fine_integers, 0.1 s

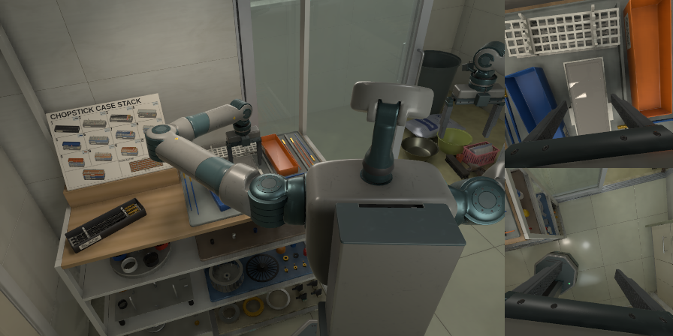R 469 -378 278, 0 0 -100, 0 -100 0, 128. L 590 373 59, 1 0 -100, 36 -93 0, 106. Base. Camera -570 186 951, 78 11 -61, 8 -99 -7
46887,-37825,27790,-31407,3,29,12800,58963,37278,5875,30884,5695,105,10582,0,0,0

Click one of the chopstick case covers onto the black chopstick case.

46877,-37823,27790,-31408,3,15,12800,58962,37255,4382,30894,5688,105,10582,-7,6,-5
